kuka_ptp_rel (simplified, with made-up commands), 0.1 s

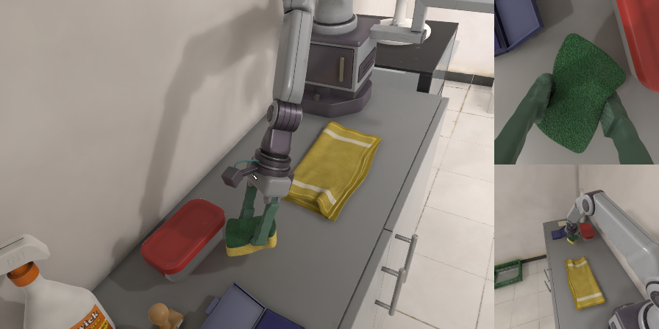R joints -14 69 68 -36 23 79, 602 100 899, 44 -12 -89, -53 -84 -15, 45. Camera 959 387 1434, -61 -47 -64, -53 84 -11

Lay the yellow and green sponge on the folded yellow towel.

PTP_REL {A1 -0.06, A2 -0.21, A3 0.39, A4 -0.40, A5 -0.02, A6 0.68}
GRIP(41.2)
